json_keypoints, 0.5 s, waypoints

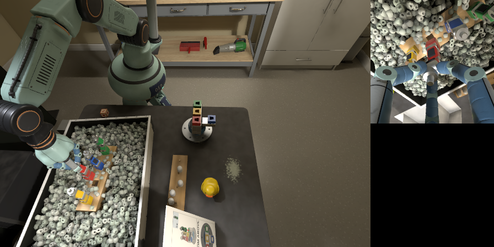R 168 -589 239, 0 -1 -100, 61 80 -1, 18, tips 0 -18 146, 14 8 146, -16 9 146. Base. Camera 640 -603 802, -34 49 -81, 86 51 -5
{"arm": {"points": [167.6, -587.7, 358.5, 156.3, -604.6, 238.7, 179.5, -574.2, 238.3], "thumb": [0.0, -17.7, 145.6], "index": [13.8, 8.0, 145.6], "middle": [-15.6, 8.6, 145.6]}, "base": [0.0, 0.0, 0.000]}

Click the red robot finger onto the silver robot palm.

{"arm": {"points": [215.1, -518.9, 399.8, 202.8, -522.8, 279.9, 225.1, -515.1, 279.7], "thumb": [0.0, -8.9, 141.7], "index": [4.7, 2.0, 140.6], "middle": [-4.6, 0.5, 139.6]}}
